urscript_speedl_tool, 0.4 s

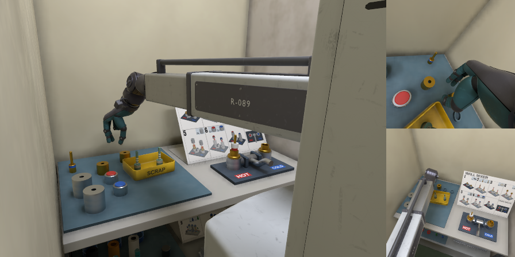R -268 306 894, 0 100 0, -87 0 49, 31, tips 15 24 122, 24 70 123, 6 70 123, -9 31 78, -18 32 70. Base. Camera 433, 1 28 96, 100 -2 0

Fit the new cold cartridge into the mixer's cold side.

speedl(in_tool([0.150, 0.184, 0.021, 0.00, 0.00, -0.09]), a=5)
rq_move(169)
set_thumb([0.000, 0.000, 0.000])
set_index([0.000, 0.000, 0.000])
set_middle([0.000, 0.000, 0.000])
set_ring([0.000, 0.000, 0.000])
set_little([0.000, 0.000, 0.000])
set_base([0.000, 0.000, 0.000])
